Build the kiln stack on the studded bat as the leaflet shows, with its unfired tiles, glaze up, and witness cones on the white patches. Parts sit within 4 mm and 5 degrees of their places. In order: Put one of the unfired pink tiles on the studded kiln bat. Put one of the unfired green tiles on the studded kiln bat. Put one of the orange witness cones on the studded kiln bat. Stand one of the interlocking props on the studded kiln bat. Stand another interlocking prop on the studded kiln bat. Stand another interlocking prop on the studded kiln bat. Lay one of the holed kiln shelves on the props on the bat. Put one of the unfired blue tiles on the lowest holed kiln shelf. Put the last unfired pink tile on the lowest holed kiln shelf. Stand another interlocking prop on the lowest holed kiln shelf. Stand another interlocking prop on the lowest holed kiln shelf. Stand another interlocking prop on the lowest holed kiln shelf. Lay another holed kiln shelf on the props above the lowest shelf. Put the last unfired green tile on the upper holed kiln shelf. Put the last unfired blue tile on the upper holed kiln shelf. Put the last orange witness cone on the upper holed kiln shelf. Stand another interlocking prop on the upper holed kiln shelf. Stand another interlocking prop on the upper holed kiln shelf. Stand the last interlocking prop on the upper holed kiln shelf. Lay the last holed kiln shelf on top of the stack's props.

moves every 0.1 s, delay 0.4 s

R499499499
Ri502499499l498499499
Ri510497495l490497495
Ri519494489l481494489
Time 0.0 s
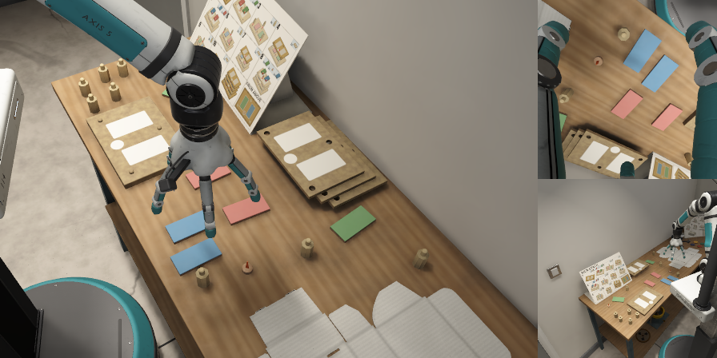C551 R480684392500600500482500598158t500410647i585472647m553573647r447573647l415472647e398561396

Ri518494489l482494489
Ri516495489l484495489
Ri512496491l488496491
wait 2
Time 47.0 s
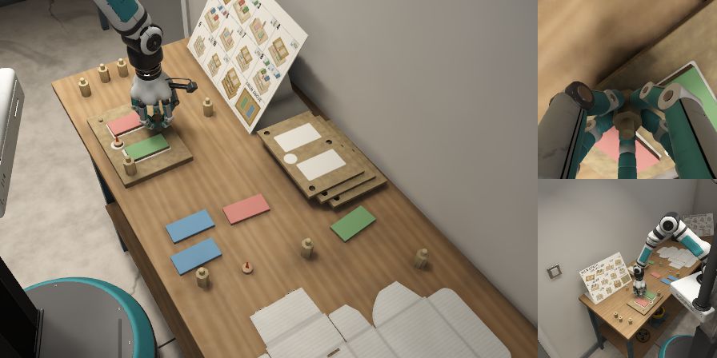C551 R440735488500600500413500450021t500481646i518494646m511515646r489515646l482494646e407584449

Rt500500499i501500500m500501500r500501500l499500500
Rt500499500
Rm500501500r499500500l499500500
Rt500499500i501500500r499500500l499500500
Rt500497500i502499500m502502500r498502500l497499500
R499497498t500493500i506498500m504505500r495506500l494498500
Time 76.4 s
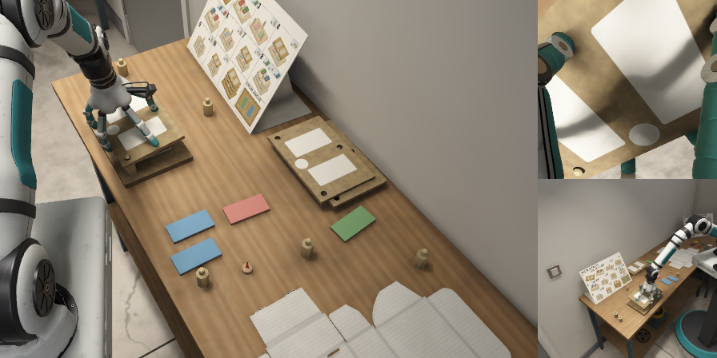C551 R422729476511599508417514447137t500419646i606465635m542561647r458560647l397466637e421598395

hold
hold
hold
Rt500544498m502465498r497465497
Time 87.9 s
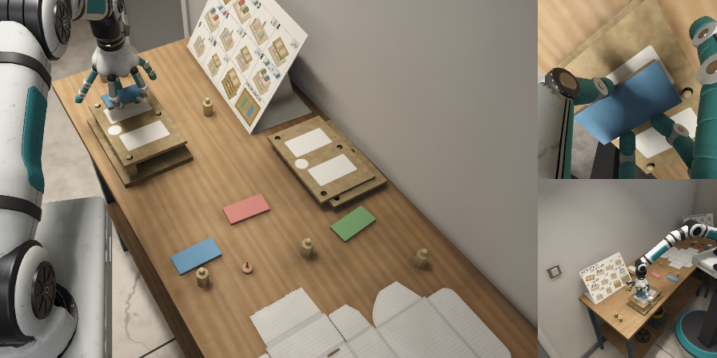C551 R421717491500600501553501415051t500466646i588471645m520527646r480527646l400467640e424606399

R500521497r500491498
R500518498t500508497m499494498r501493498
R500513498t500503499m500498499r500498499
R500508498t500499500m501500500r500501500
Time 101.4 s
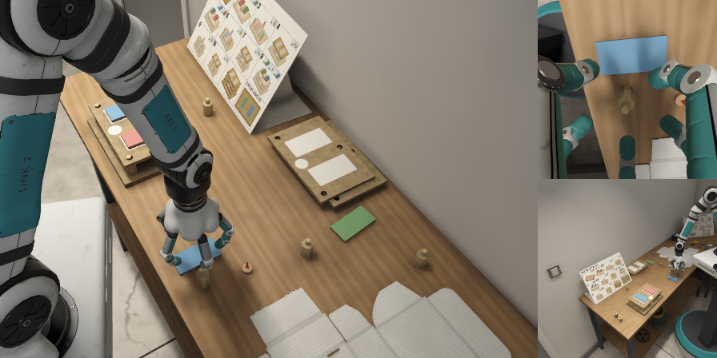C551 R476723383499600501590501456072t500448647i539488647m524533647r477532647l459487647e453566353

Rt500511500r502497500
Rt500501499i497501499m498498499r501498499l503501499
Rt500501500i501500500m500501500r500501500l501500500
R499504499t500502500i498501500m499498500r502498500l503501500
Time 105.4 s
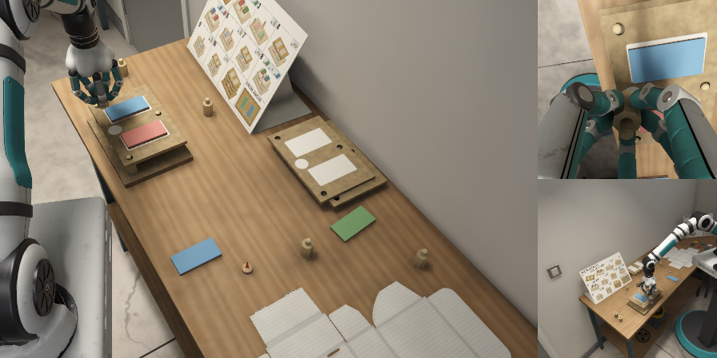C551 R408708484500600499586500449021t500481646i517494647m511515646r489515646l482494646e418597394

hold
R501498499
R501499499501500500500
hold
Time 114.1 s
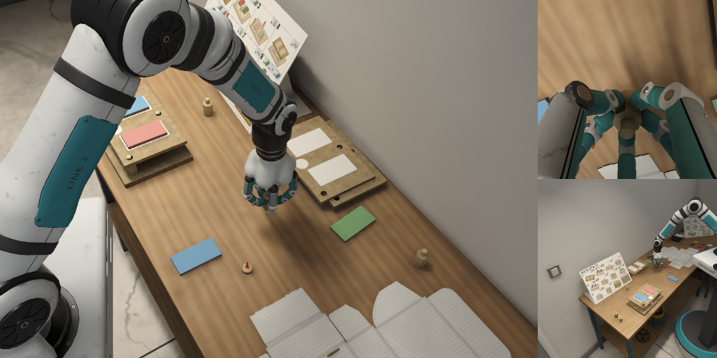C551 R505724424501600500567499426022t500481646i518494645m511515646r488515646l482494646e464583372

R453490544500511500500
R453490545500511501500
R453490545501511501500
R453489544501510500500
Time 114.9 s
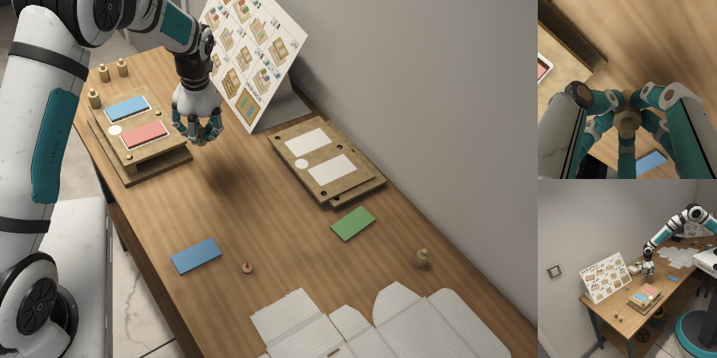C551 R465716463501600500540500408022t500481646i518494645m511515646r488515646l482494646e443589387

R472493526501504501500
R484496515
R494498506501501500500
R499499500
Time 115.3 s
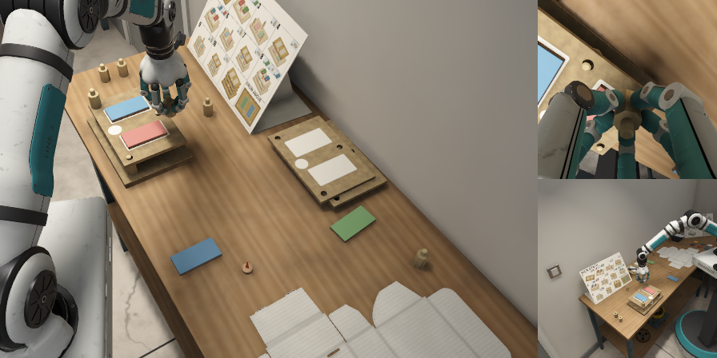C551 R446712482501600499529499404022t500481646i518494646m511515646r489515646l482494646e434598395

R500498498
hold
hold
hold
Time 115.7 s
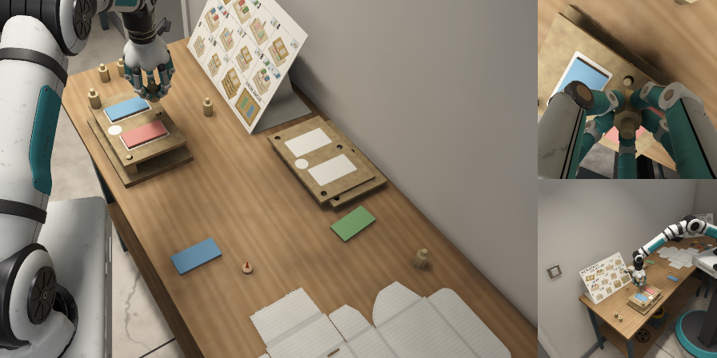C551 R440711488501600500526500403022t500481646i518494646m512515646r489515646l482494646e432601397

R501499499
hold
hold
R500499498
Rl512503493
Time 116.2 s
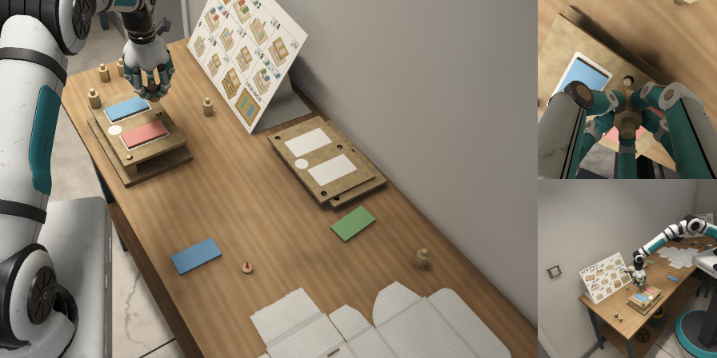C551 R440710488501600500526500403022t500481646i518494646m512515646r489515646l482494646e432601397

R500501499
R500510499
R500519499500499501500
R499522499
R499520498
R499514498
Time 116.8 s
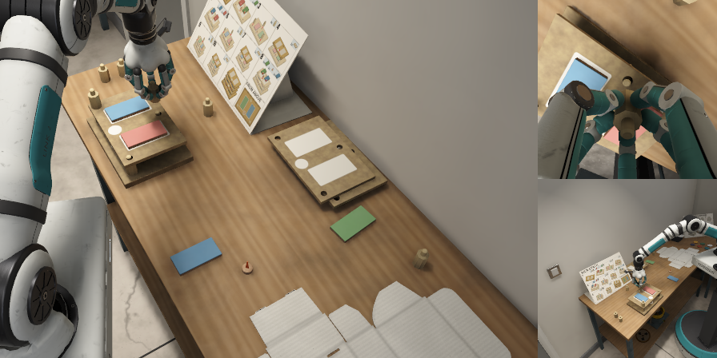C551 R440712488501600500526500403022t500481646i518494646m512515646r489515646l482494646e433602397

R500508498
R500504499
R500504499
hold
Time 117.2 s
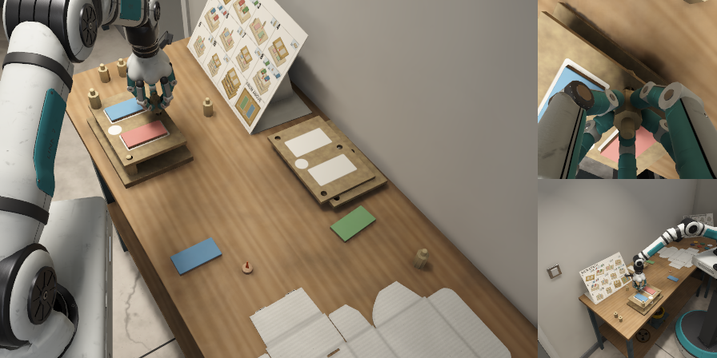C551 R440721488500600500527500404022t500481646i518494646m512515646r489515646l482494646e433606399

hold
hold
R500500499t500507496i491503495m493492494r506492495l509503495
R500501499t500502499i497501499m498497499r502497499l503501499
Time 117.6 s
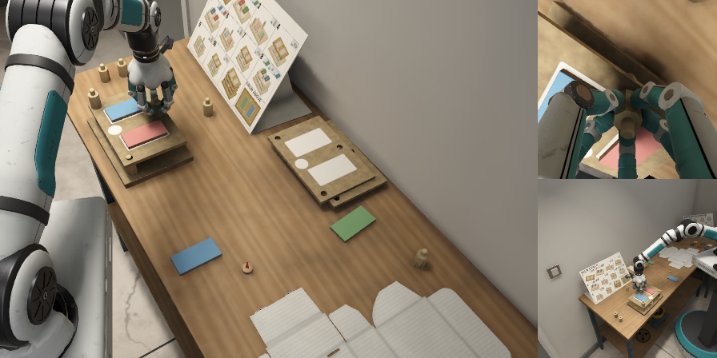C551 R440723488500600500527500404022t500481646i518494646m512515646r489515646l482494645e433607400

Rt500499500i501500500m501500500r500501500l499500500
Rm501500500
Rt500499500m501501500r500501500
Rt500499500i501500500l499500500
Rt500497500i503499500m501502500r498502500l497499500
R499497498t500495500i505498500m503504500r496505500l495498500
R499487498m503504500
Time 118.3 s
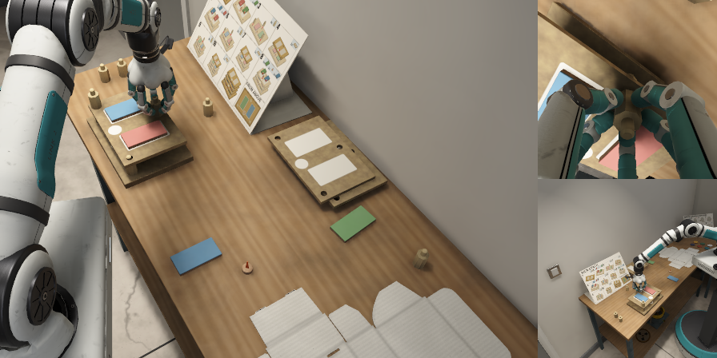C551 R440723488500600500527500404025t500479646i520493646m513516646r488517646l480494646e433608400

R500476498m502504500
R503471497500499500500t500498501i502500501l498499501
R507473495t500497501i503499501m501503501r499502501l497499501
R519481488500497500500
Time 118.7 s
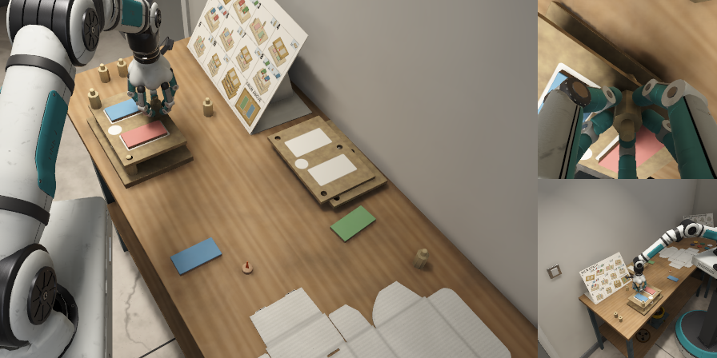C551 R440723488500600500527500404032t500476646i523492646m514519646r486519646l477493646e433607400

R533490479500494500500t500498500m501502500
R546496470499492500500r499501500
R553498466500490500500l499500500
R555501465500489500500
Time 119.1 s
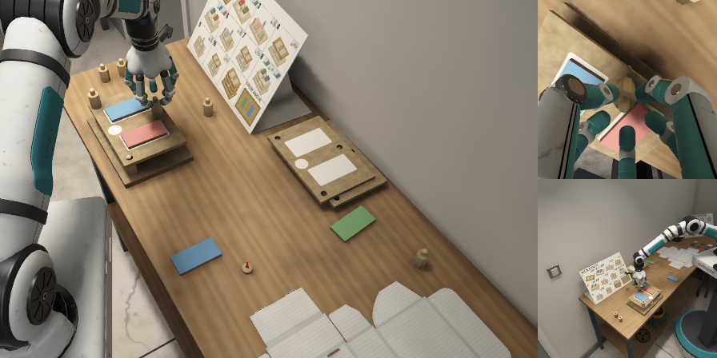C551 R442712487500600500528500404039t500472647i526491647m516522647r484522647l474491647e434599396

R555502465500488500500
R555502465500487500500
R555502465500486500500
R555503465499486499500
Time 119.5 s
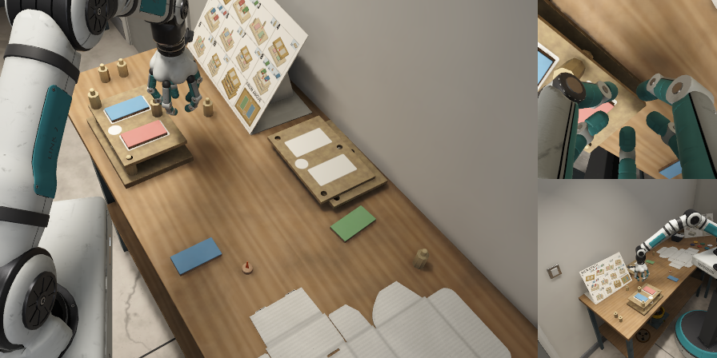C551 R462711474500600500540500408042t500471647i527491647m517523646r483523647l473491647e444592389

R555503465499486499500
R554503465500485499500
R554502464500484500500
R554502464500484500500
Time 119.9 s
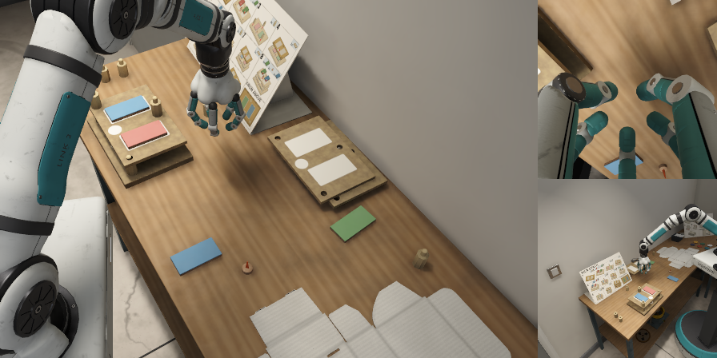C551 R486712460499600500557501418042t500471647i527491647m517524646r483523647l472491647e455589383

R554503465500485499500
R554503465500485499500
R554502465500484500500
R555502465500484500500
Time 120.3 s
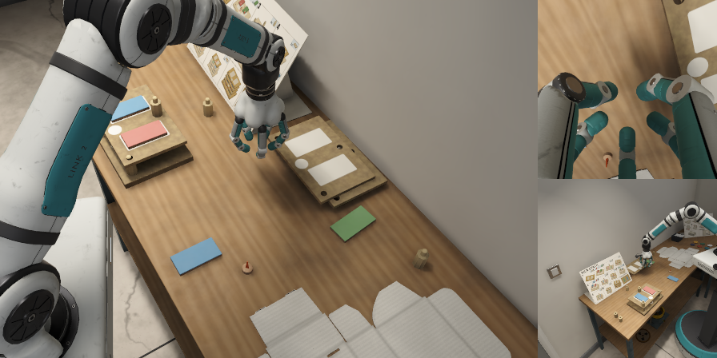C551 R510714445499600500574501433042t500471647i527491647m517524646r483523647l472491647e467589377

R555503465500485499500
R554503465500485499500
R554502465500486499500
R554503465500486499500
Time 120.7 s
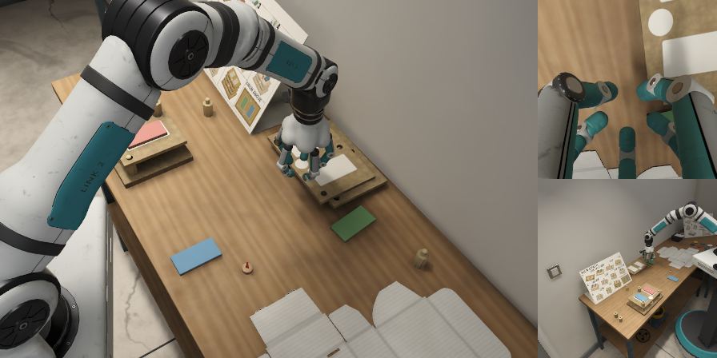C551 R533715431499600500587501451042t500471647i527491647m517524646r483523647l472491647e478593370

R554503465500487499500
R554504465500488500500
R554506466500488500500
R552509467500489499500
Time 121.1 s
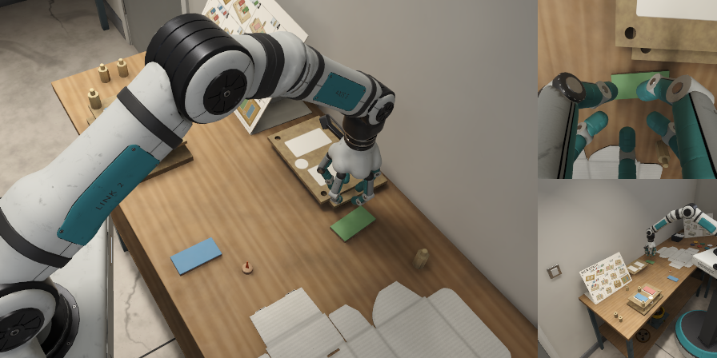C551 R557717417500600500596500471042t500471647i527491647m517524646r483523647l472491647e490600364

R548511469500491499500
R534513476500494499500
R520514485500496499500
R508508494
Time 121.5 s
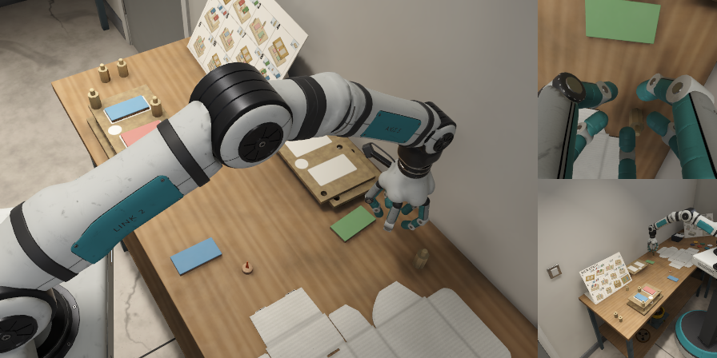C551 R581720402499600500599501489042t500471647i527491647m517524646r483523647l472491647e501615358

hold
hold
hold
hold
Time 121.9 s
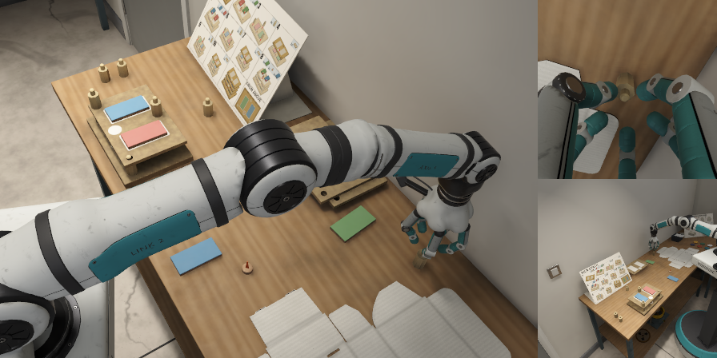C551 R594726394499600500600501497042t500471647i527491647m517524646r483523647l472491647e506629354

hold
hold
R498498499
hold
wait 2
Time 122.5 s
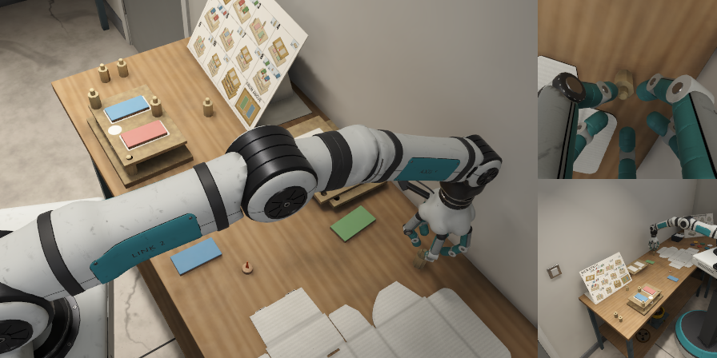C551 R594726394500600500600500497042t500471647i527491647m517524646r483523647l472491647e506628355

R497510498t500502500i498501500m499498500r502498500l502501500
R496521497t500503499i495502498m498496499r503496498l505502498
R495526497t500501500i498501500m500499500r501499500l502500500
R497524497t500503500i498501500m498498500r501498500l502501500
R498519498t500506501i496501501m497496501r503496501l504501501
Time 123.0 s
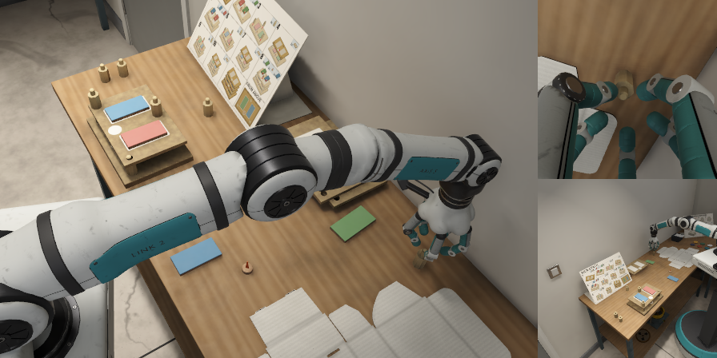C551 R594726394500600500600500497042t500471647i527491647m517524646r483523647l472491647e506629355

R499513499t500509500i493502500m495493500r505493500l508503500
R499506499t500510500i490503500m493491500r506491500l510503500
Rt500506500i494502500m497496500r503495500l505502500
Rt500502499i498501499m499498499r502498499l502501499
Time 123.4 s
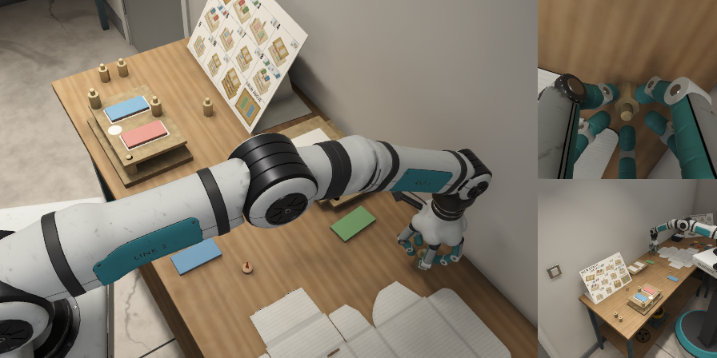C551 R593737393500600500600500497036t500474646i524492647m515521646r485521647l475492646e507635355

Rt500506496i492503495m495493495r506493495l508502495
R499498499t500510494i487504492m491488492r509488491l513504492
R498489499500499500500t500511493i484505490m490487490r510486490l515505491
R495479500500497500500t500511494i485505491m490487491
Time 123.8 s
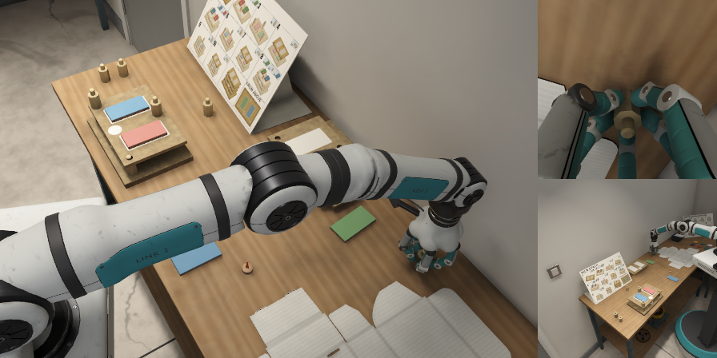C551 R593739393500600500600500497024t500481648i519494648m512517648r488516648l481494648e507636355

R483469504500495500500l514504492
R469464509500492500500m491488492
R456466515500489500500
R446475518500488500500
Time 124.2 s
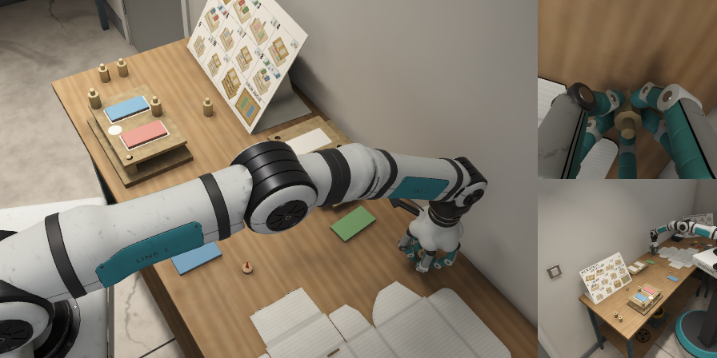C551 R592737394500600500600500498022t500482646i518494647m511515646r489515647l482495646e507632355

R441483519500486501500
R440487519500485501500
R440491519500485501500
R440493519500484501500
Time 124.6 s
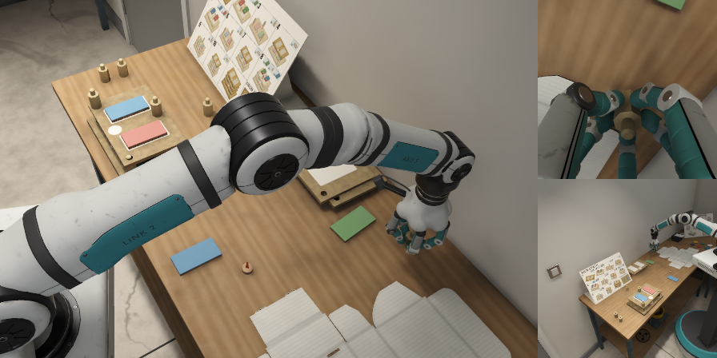C551 R578724399500600500599500512022t500482646i518494646m512515646r489515647l482494646e498607358

R440494519500483501500
R439494519500483500500
R439494519500483500500
R439494519500482501500
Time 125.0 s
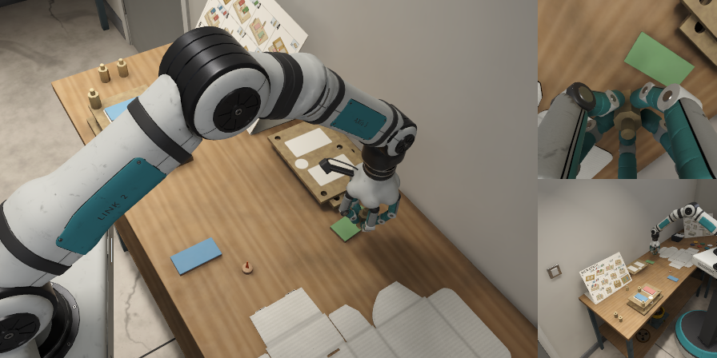C551 R553719407500600500594500533021t500482646i518494646m511515646r489515646l483494646e485592361

R440494520500482501500
R440494520501482501500
R440494519501482501500
R440494519500482501500
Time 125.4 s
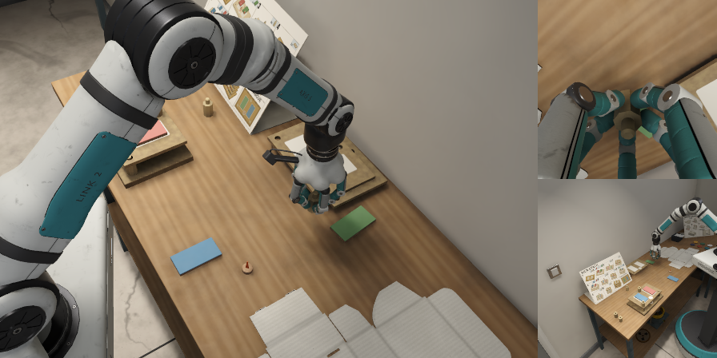C551 R527717416501600500583500556021t500482646i518494646m511516646r489515646l483494646e472583365

R440494520500482501500
R440494520500482500500
R440494519500483500500
R439494519500484501500
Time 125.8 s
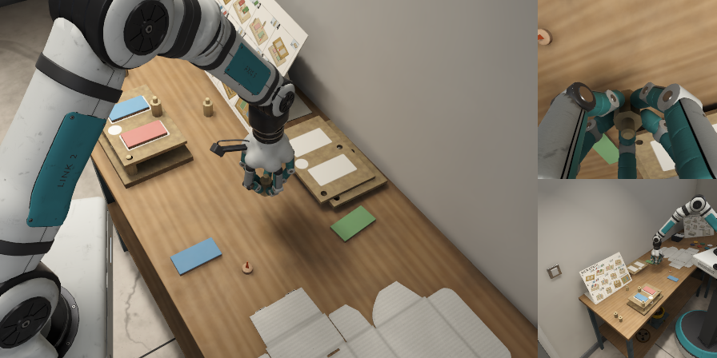C551 R502715424500600500565500576021t500482646i518494646m511516646r489515646l483494646e460577368

R439494519500484501500
R440494520501484501500
R440494520501485501500
R441494520500487501500
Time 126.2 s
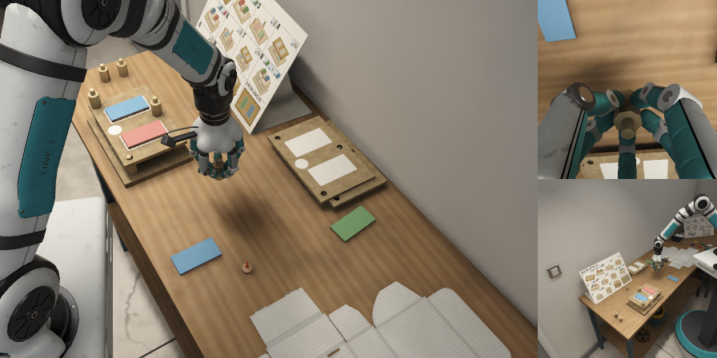C551 R476713433501600500544500590021t500482646i518494646m511516646r489515646l483494646e447574371

R442494519500488501500m492487492l513506493
R446495517500490501500
R458496513501492500500
R472497508501495500500
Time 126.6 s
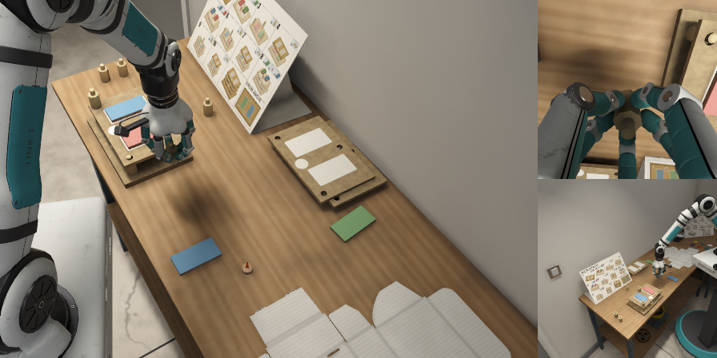C551 R450711442500600500522500598021t500482646i518494646m511516646r489515646l483494646e436574374

R487497504
hold
R501499499500500501500
hold
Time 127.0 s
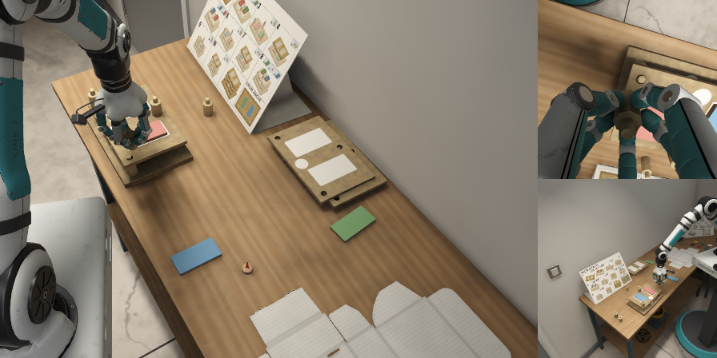C551 R430710449501600500508500600021t500482646i518494646m511515646r489515646l482494646e427575376

hold
hold
R500499499
hold
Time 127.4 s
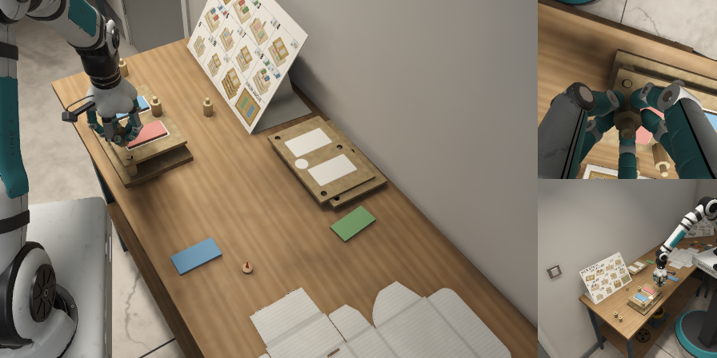C551 R428709450500600500507500600021t500482646i518494646m511515646r489515646l482494646e427575376

R501500499
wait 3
R500509500500505500500
R500519500500509499500
R501525500500509499500
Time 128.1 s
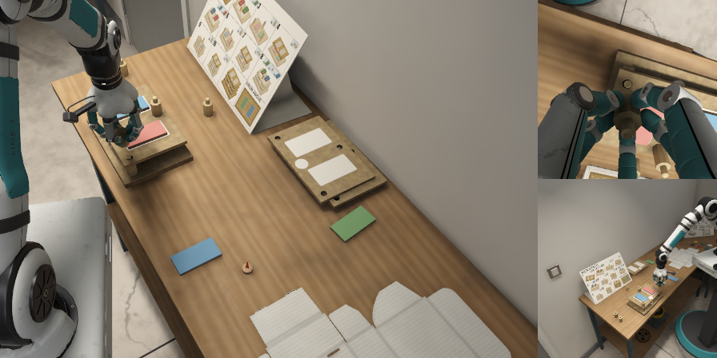C551 R428710450500600500508500600021t500482646i518494646m511515646r489515646l482494646e427575376

R501523500500507500500
R501517499500504500500
R500509499
R500505499
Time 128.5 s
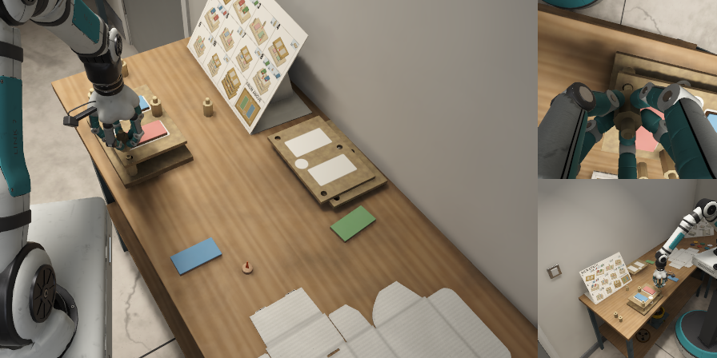C551 R428716450500600500517500599021t500482646i518494646m511515646r489515646l482494646e427579380

R500504499
hold
R500500499
Rr509487491l514504492
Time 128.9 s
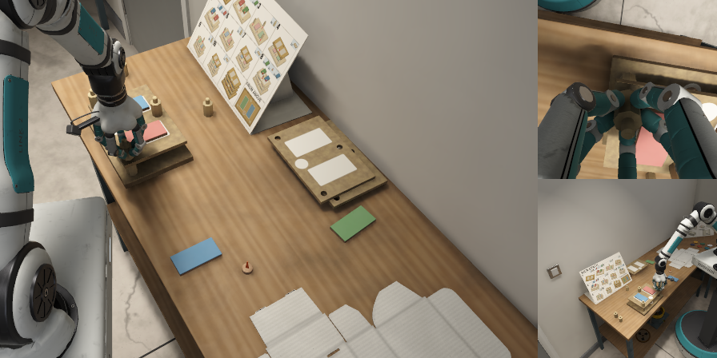C551 R428722450500600500521500598021t500482646i518494646m511515646r489515646l482494646e427582383

hold
Rt500508496i489504494m493490494r507490494l510503495
R500500499t500503498i496501498m498497498r502497498l503501498
Rt500499500i501500500m500501500r500501500l499500500
hold
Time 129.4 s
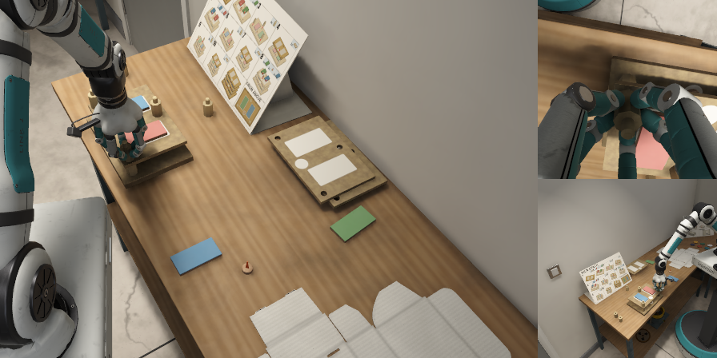C551 R428723450500600500521500598021t500482646i518494646m511515646r489515646l483494646e427582384

Rt500499500i501500500m501500500r500501500l499500500
Rm501500500
R500500499t500497500i503499500m502502500r498502500l497499500
Rt500493500i507498500m504506500r496506500l494498500
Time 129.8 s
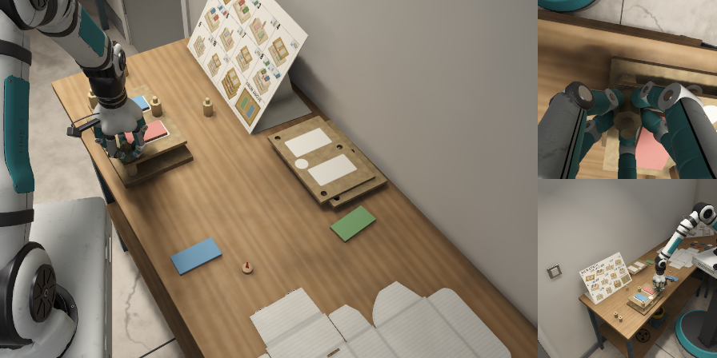C551 R428723450500600500521500598025t500480647i519494647m512517647r488517647l481494647e427582384

R500498499t500494500i506498500m503505500r496505500
R500488499i504499500m502503500
R501476499r499501500
R503468499500498500500
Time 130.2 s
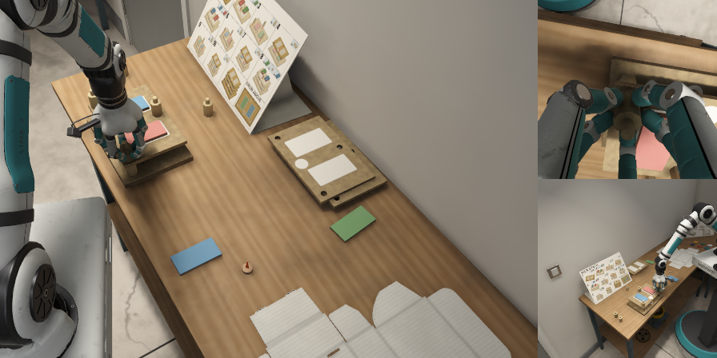C551 R428723450500600500521500598030t500477647i522493647m514519647r487519647l478493646e427582384

R508468499500495500500
R523476501500488500500
R540487503500480500500
R554497504500473500500
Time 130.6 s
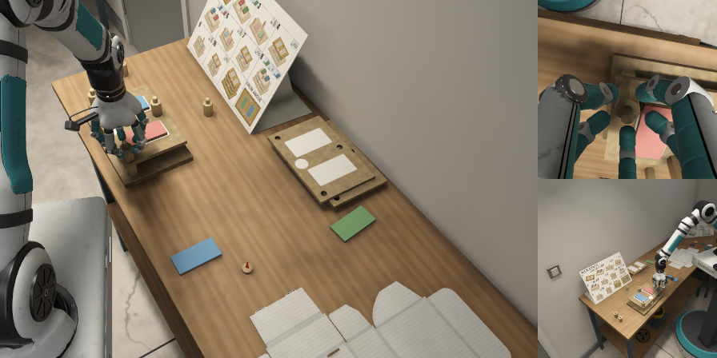C551 R429715450500600500519500598038t500473647i526492647m516522647r484522647l475492647e427578379

R561504504500467500500
R563509505500462500500
R561510505500460500500
R559511504500459499500
